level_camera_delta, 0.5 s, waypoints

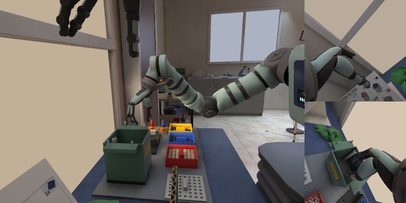R -45 205 624, 10 99 -1, -94 9 -32, 30, tips 13 18 104, 20 61 105, 5 61 105. L -71 -31 274, -34 94 5, 93 34 -14, 81, tips 13 10 103, 18 -89 104, 3 -90 105. Base. Camera 413, -1 22 98, 100 4 0

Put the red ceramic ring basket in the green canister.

R616569554498543483501t500500500i500500500m500500499 L500500501500500500500 B500500500
